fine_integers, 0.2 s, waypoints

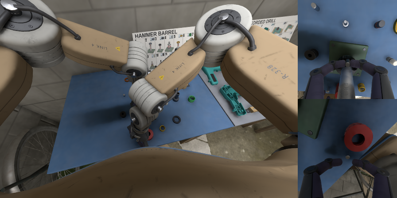R 179 41 25, -14 20 -97, -80 -60 0, 22, tips 0 -20 130, 0 19 131. L 354 2 48, 0 0 -100, 30 -95 0, 7, tips 0 13 129, 0 -11 130. Base. Head -6 57. Camera 89 -7 528, 53 -6 -85, -10 -99 0
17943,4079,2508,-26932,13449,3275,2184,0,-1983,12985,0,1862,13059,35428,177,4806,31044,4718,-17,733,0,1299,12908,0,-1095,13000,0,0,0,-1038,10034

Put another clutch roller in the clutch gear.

17948,4087,2494,-26933,13450,3276,2178,0,-1978,12993,0,1856,13100,35459,269,4474,31052,4783,14,0,0,887,12712,0,-490,12619,-3,-2,0,-1038,10033
